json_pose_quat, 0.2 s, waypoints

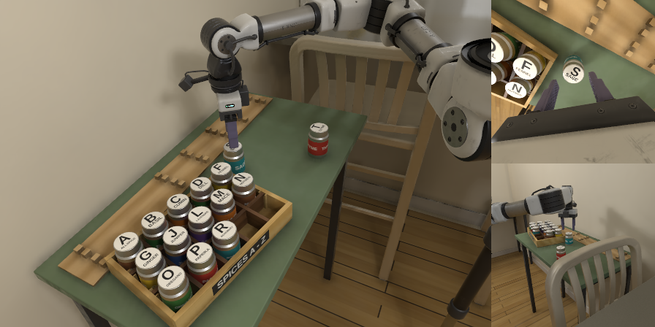R 712 8 115, 0 -1 -100, 64 -77 0, 58. Base. Camera 297 578 585, 44 -65 -62, -86 -51 -7
{"arm": {"position": [0.712, 0.008, 0.115], "rotation": [0.003, 0.941, 0.338, -0.002], "gripper": 0.058}, "base": [0.000, 0.000, 0.000]}

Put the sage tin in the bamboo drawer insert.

{"arm": {"position": [0.712, 0.008, 0.113], "rotation": [0.004, 0.941, 0.337, -0.001]}}
